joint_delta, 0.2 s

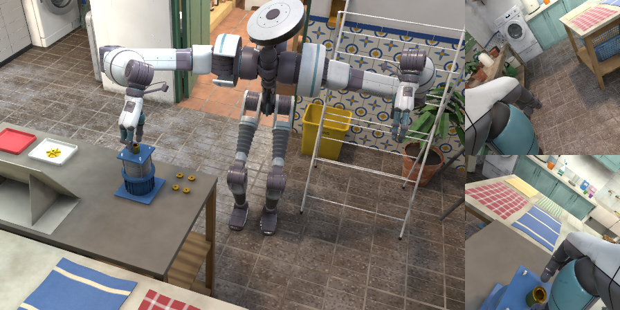R joints 130 75 -74 114 73 -84 47, 705 -415 230, 0 0 -100, 99 -15 0, 23, tips 21 28 153, 22 89 155, 9 55 93. L joints -8 69 88 132 92 -98 21, 416 527 258, 0 0 -100, -100 0 0, 119, tips 21 14 152, 30 -130 154, 6 -130 154. Torso joints 296. Base. Camera 1956 128 1253, -77 -11 -63, -17 98 4

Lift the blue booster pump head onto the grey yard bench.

R486505497507490514505499t500500500i500500500m500500500 B500500500
